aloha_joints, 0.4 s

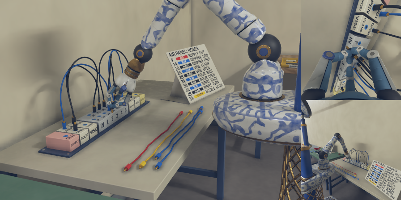R joints 4 40 6 108 3 1 13, 638 16 124, 52 6 -85, 82 -31 49, 2, tips 0 -5 141, 11 2 144, -11 2 144. Torso joints 595. Base. Camera 110 1279 530, 27 -92 -27, -96 -27 -3
[0.076, 0.693, 0.100, 1.886, 0.049, 0.013, 0.233, 0.02, 0.000, -0.005, 0.141, 0.011, 0.002, 0.144, -0.011, 0.002, 0.144, 0.595, 0.000, 0.000, 0.000]

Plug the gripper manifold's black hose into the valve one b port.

[-0.074, 0.767, -0.101, 1.887, 0.027, -0.250, 0.160, 0.06, 0.000, 0.006, 0.135, -0.013, -0.008, 0.127, 0.013, -0.007, 0.127, 0.595, 0.000, 0.000, 0.000]
